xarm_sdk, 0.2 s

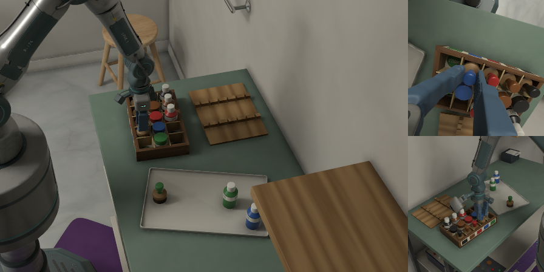R 495 -17 84, 0 1 -100, 37 93 1, 24. Base. Camera -156 -1238 1432, 42 56 -72, 82 -57 4
arm.set_servo_cartesian([495.3, -17.0, 83.6, 179.5, -0.3, 158.6])
arm.set_gripper_position(225)
base.move(0.0, 0.0, 0.0)

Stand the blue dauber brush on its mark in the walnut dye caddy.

arm.set_servo_cartesian([495.4, -16.7, 69.3, 179.4, -0.2, 158.5])
arm.set_gripper_position(171)
base.move(0.0, -0.1, 0.0)
